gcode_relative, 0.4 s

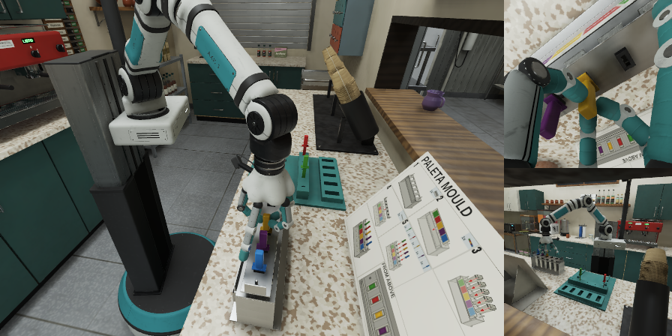R 452 -471 156, 0 1 -100, 98 -22 0, 13, tips 0 -14 132, 89 -29 145, 9 12 132, -9 12 132, -100 -33 140. Base. Camera 403 -874 561, 3 84 -54, 100 -4 0

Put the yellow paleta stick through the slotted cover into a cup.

G91 G1 X-0.2 Y0.1 Z-0.5 A0.0 B0.0 C0.0 S17.9
M100 (thumb) 0.0 -7.0 3.1
M100 (middle) 3.0 5.8 2.2
M100 (ring) -3.3 5.4 3.3
